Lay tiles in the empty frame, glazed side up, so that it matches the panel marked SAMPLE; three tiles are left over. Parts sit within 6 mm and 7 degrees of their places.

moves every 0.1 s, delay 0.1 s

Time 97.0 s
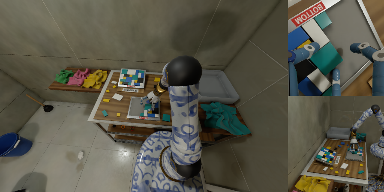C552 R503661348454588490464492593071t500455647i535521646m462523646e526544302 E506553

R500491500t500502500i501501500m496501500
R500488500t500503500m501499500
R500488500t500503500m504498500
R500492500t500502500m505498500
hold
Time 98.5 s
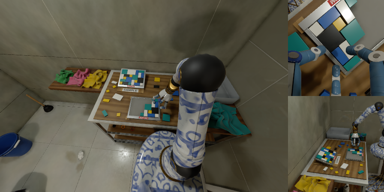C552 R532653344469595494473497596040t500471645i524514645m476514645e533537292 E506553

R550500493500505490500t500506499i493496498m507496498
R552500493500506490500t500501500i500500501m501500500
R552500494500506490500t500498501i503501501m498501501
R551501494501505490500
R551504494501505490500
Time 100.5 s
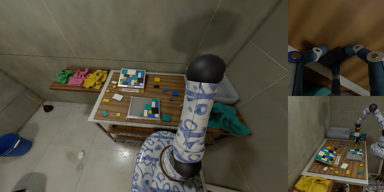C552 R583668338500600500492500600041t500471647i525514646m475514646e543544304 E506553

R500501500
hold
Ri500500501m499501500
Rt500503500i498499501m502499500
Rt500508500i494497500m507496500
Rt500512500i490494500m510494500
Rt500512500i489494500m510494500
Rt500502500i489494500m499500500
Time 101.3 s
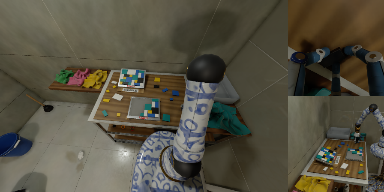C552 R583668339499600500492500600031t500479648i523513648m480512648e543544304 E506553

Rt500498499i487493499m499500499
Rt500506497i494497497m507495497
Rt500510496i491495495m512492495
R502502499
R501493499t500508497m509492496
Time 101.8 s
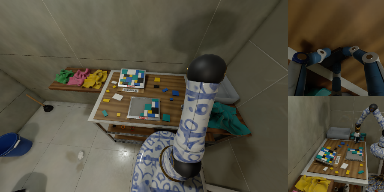C552 R583668339499600500492500600028t500480647i520511647m482513647e543544304 E506553

R497482499t500507498i494497497m507492497
R486474499499498500500t500506498i495498498m506492497
R473473499498496500500t500507498m507492497
R461482499498496500500i495497498m508492496
R453494498498496500500t500508497i494496498m509492496
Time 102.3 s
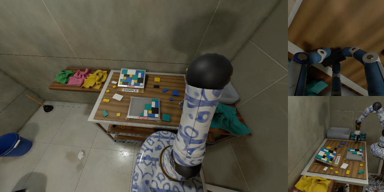C552 R572657338500600499488501599028t500480647i519511647m480512648e536537293 E506553

R450499498498495501500e481495486
R450500498498495501500i495497498
R450500498498495501500m509491496
R449500498498495501500i494496497
R450500497498495501500t500509497
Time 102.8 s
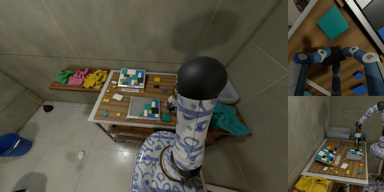C552 R547657336500600495479505598028t500480647i519511647m480512648e529535287 E506553

R450499497498495501500
R450499498498495502500
R450500498498495502500i495497498
R449500498498495502500
R449500498498495502500e480505499
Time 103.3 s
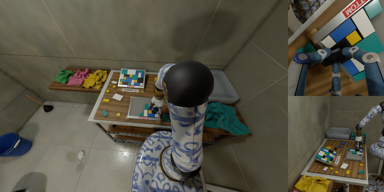C552 R516657334500600491469508595027t500480648i519511647m480512648e519536283 E506553

R450500498498495501500
R449501498498495501500
R451504497498495502500t499508497i497497499
R454507497498495502500i496497498m510491495
R462507498
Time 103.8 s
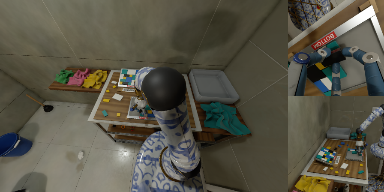C552 R489658332500599487460512591028t500480648i519511647m480512648e507540284 E506553

R473506499499498501500
R486504499
R496501500t500507497i498498499m507492496
hold
R501500500500500501500
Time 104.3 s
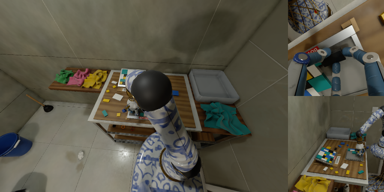C552 R481660332499599486458512590028t500480648i520511647m480512648e504543285 E506553

hold
hold
R500502500500499497500
R499506499500498495500
R498507499500498495500
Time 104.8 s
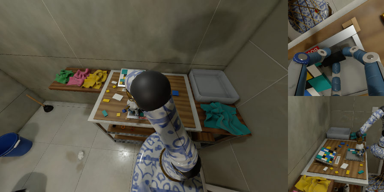C552 R482662332503599486457514589028t500480648i520511647m480512648e502544285 E506553

R500507499
R500506500500499498500
R500504500
R501502499
R502501499
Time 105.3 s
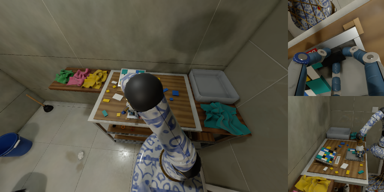C552 R482665331507599486456516589028t500480648i520511647m480512648e499546286 E506553

hold
hold
Rt500505498m506494497
Rt500502499i499499499m502498499
Rt500499500i501500500m499500500
Rt500499500i501501500m499501500
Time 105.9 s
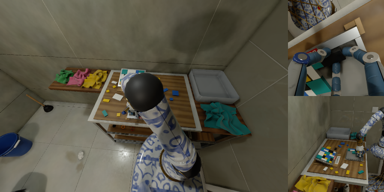C552 R482665331506599486456515589029t500479648i520511647m480512647e499546286 E506553

Rt500498500i502502500m498501500
Rt500498500i502502500m497501500
Rt500493499i505503500m494503500
Rt500493499i505503500m492504500
Rt500495499i503501500m493503499
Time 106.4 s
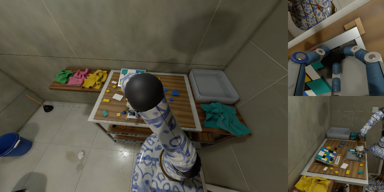C552 R482665331506599486456515589038t500474647i523514647m477514647e499546286 E506553

hold
Rm497501499
Rm502499500
R500499500
R501490500
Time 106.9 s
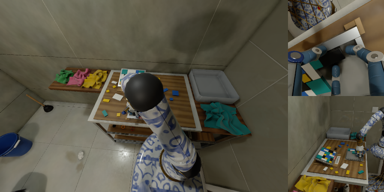C552 R482664331506599486456515589044t500471647i526515647m473516646e499546286 E506553

R503479502501501500500m502499500
R512473511502503500500
R523474521502506500500e513493498
R531484530502507500500e510498506
R536494534502506500500e507503515
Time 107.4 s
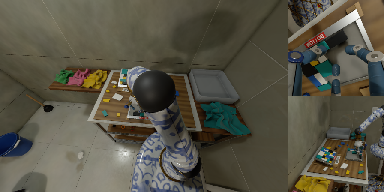C552 R491653340505599489463512592043t500471647i526514647m475515646e506541285 E506553

R539499536502506500500
R540500536503507500500
R540500536503507500500
R538500535503506500500
R538500535503506500500
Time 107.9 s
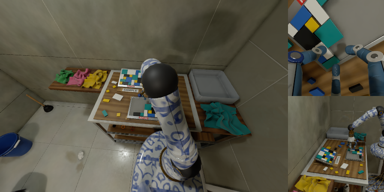C552 R512653360503600492475508596043t500471647i526514647m475515646e510546297 E506553

R539500535503507500500
R539500536503507500500
R539500536503506500500
R539501536503506500500e512518526
R538504535503507501500e513520526
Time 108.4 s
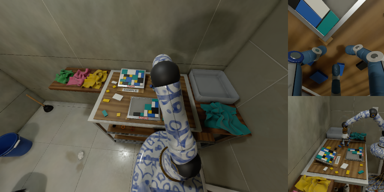C552 R533653381502600496487504599043t500471647i526514647m475515646e517554312 E506553

R536511533503507501500
R534517531503506500500
R526518525503505500500
R518517517
R509510509502501500500
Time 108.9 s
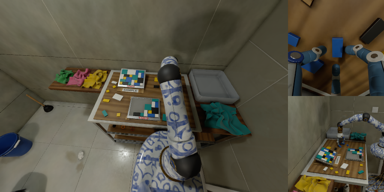C552 R549661396500600499497501600043t500471647i526514647m475515646e526567325 E506553

R503503503
hold
hold
R499505499
R499510499
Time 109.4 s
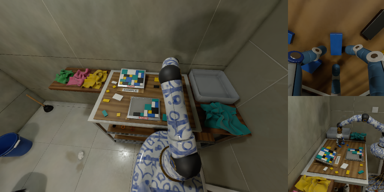C552 R550663396500600500497500600043t500471647i526514647m475515646e526567326 E506553

R499512499500501500500
R500512499
R500510499
R500507500
hold
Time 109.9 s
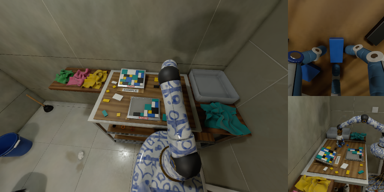C552 R550668396500600500498500600043t500471647i525514647m475515646e526570327 E506553

R501501500
hold
Rt500501500
Rt500503500i497499500m502499500
Rt500509500i492496500m507496500
Rt500512500i489495500m510494500
Rt500513500i488494500m510494500
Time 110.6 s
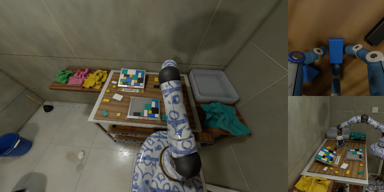C552 R550668396500600501498499600033t500478647i524513648m479512647e526570327 E506553

Rt500512500i487493499m511494500
Rt500502498i494497497m502498498
Rt500505496i490495494m506496495
Ri489494494m507495495
R501500499m506496496
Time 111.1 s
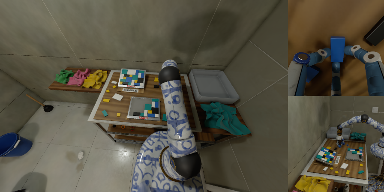C552 R550668396500600501498499600027t500481647i522512647m483510646e526570327 E506553

R500490499500499499500m506496498
R498480498500497499500t500505498i492495497m505497498
R492474493499491497500t500504499i494496498m504498499
R485474488499485496500t500504498
R478483483498482495500m505498498
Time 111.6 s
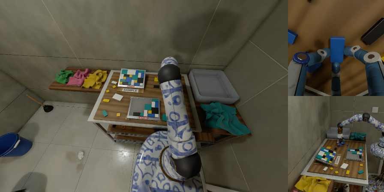C552 R547660394503600500488500599028t500480647i522512647m482510646e525565324 E506553

R473492479498482494500t500505498i493495497
R471497478497482494500t500506498i492494497m506497497e477488481
R471499477497483495500
R471500478497483495500
R471500477496482495500m505497498
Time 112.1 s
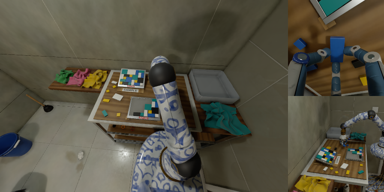C552 R532656381514599500453507588027t500480647i522512647m483510646e513555311 E506553

R471501477495482495500t500505498i493495497m504498498
R471502478495483495500t500504498i494496497m503498499
R471503478495483495500
R472504477495483495500
R474505480496486496500
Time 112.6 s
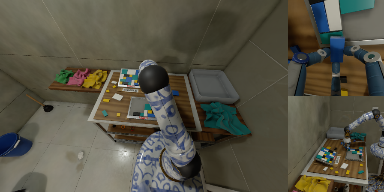C552 R518657369523597498429518569028t500480647i522512647m482510646e506552303 E506553

R478506484497489497500
R488504490497494498500
hold
hold
hold
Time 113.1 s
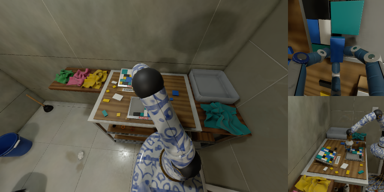C552 R510659363527596497422524557028t500480647i522512647m482510646e502552299 E506553

R501503500501499500500
R502506501501497501500
R502507501
R501507500501498500500t500505498i495495498m504498498
R500506500
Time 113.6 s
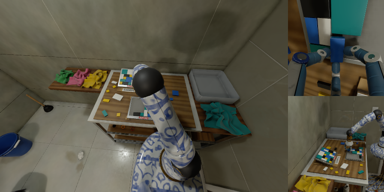C552 R511662364527596499420523555028t500480647i522512647m482510646e502552300 E506553

R500504500
R501502500
R501501500
hold
hold
R501500500
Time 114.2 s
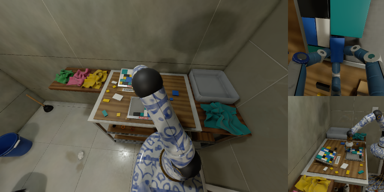C552 R511664364527596500419523555028t500480647i522512647m482510646e502553301 E506553

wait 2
R500500500
hold
R499499500
R498499500
Re497502499
hold
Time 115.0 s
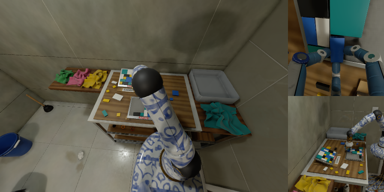C552 R511664364527596500419523555028t500480647i522512647m482510646e501553300 E506553

hold
Rm503497499
Rt500503499i497498499m501499500
Rt500501500i499500500m501500500
Rt500499500i501500500m499501500
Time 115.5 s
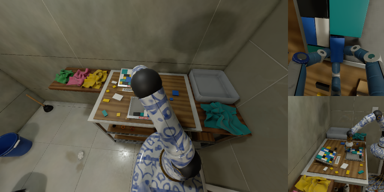C552 R511663364527596500419523555028t500480647i522512647m482510646e501553300 E506553

Rt500498500i502500500
Rt500497500i502501500m498501500
Rt500497500i503501500m497502500
Rt500494500i505503500m496502500
Ri504503499m496502500
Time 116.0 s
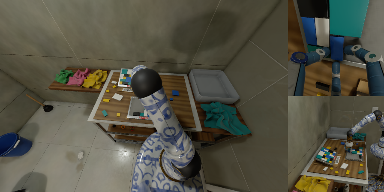C552 R511663364527596500419523555034t500476647i524513647m480512646e501553300 E506553

Ri503503499
Rm498501500
R500497500i500501500
R500493500
R500489500i498499500
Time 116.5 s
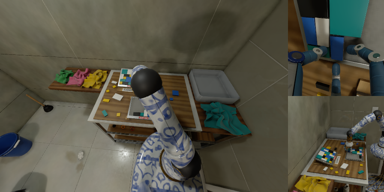C552 R511662364527596500419523555042t500472647i527516646m476514646e501552300 E506553

R501487500i497498500
R501489500
hold
hold
hold
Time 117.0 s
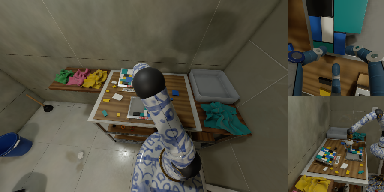C552 R511658364527596500419522555040t500472647i525514646m476514646e503550298 E506553

R516496505500501502500t500494499i505503500m495503500
R533493511500502505500t500489499i509506500m490506500
R545493516500502506500t500484500i514508500m486508500
R550494518501502506500
R552496518501502507500m493504500e528499516
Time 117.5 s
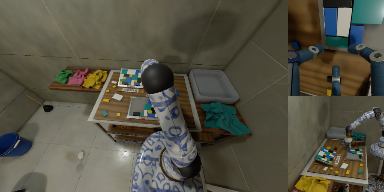C552 R526656369520598499419517557064t500459646i534520646m466520647e514548303 E506553

R553498517500502507500
R553500518500502506500
R553502518501502506500
R551507517501502507500
R549512516501502507500
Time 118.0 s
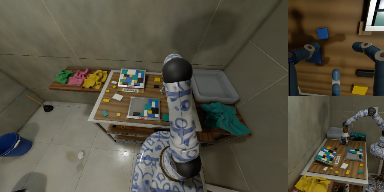C552 R554656380507600499420506560073t500455647i539522646m462522646e532553315 E506553

R540514514501501505500
R528512509501501503500
R515507505
hold
hold
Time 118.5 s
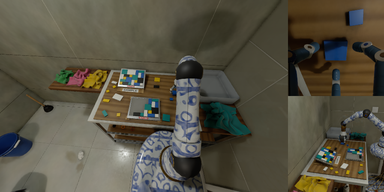C552 R570662385500600500421500562073t500455647i539522646m462522646e541559321 E506553

hold
R500505499
R500510499
R500512500
R500512500
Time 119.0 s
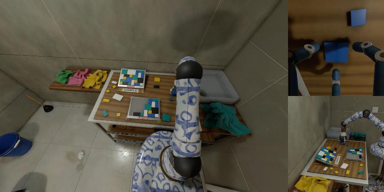C552 R570665385500600500421500562073t500455647i539522646m462522646e542560322 E506553

R500510500
R499507500
hold
R500501500
Ri501501501
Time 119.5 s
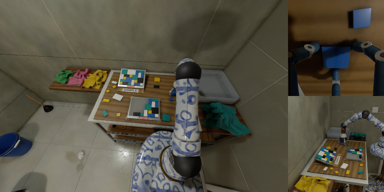C552 R569669385500600500421500562073t500455647i539522646m462522646e542562323 E506553

hold
Rt500503500i498499501m502498500
Rt500509500i493496500m507496500
Rt500512500i490494500m510494500
Rt500512500i490494500m510494500
Rt500498500i490494500m504498500
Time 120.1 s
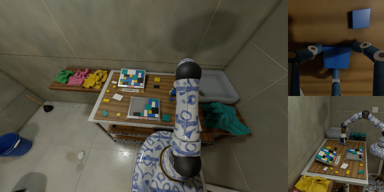C552 R569668385499600500421500562061t500464647i537521647m468519647e542562323 E506553

Rt500503499i496498499m503498499
Rt500506498i492496498m507496498
Rt500508498m506496498
R501499500t500507498i491495498m506496498
R501491500e495497497
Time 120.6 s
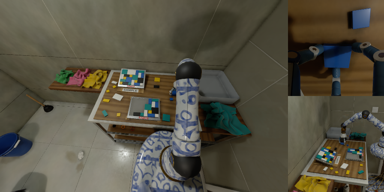C552 R569668385500600500421500562059t500465647i536521646m470518646e542561323 E506553

R498481499i492494498
R488473494499500500500
R479471488498500500500
R468480482497499500500
R460492478497499500500
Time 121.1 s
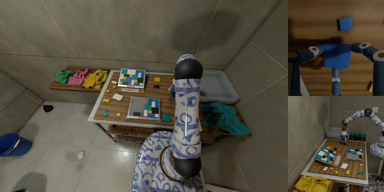C552 R561656380500600498421501561059t500465646i536521646m469518646e536553315 E506553

R456498476497499501500
R456499476496499501500
R456500476496499501500
R456500476497499501500e480491485
R456500476497499501500
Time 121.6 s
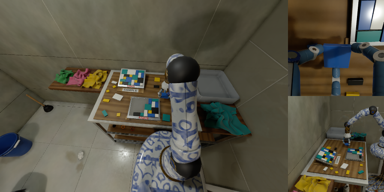C552 R537656366499600493420504560059t500465646i535521646m469518646e526546306 E506553

R456499476497500500500
R457500476497500500500i493493499
R456500476497499501500
R456500476496499501500
R457500477496499501500
